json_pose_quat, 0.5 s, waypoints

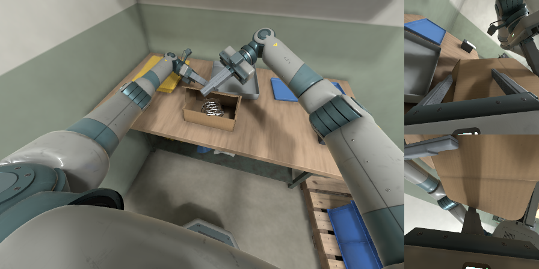R 547 174 239, -72 56 -41, -49 -83 -27, 0. L 728 190 119, -18 -95 -25, -73 -4 68, 120. Base. Camera 127 28 582, 56 21 -80, 35 -94 0
{"right": {"position": [0.547, 0.174, 0.239], "rotation": [0.251, -0.827, 0.147, 0.481], "gripper": 0.000}, "left": {"position": [0.728, 0.190, 0.119], "rotation": [0.586, 0.697, -0.372, 0.181], "gripper": 0.120}, "base": [0.000, 0.000, 0.000]}

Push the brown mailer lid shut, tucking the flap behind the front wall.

{"right": {"position": [0.537, 0.170, 0.183], "rotation": [0.230, -0.888, 0.117, 0.381]}, "left": {"position": [0.728, 0.191, 0.119], "rotation": [0.583, 0.698, -0.371, 0.186]}}
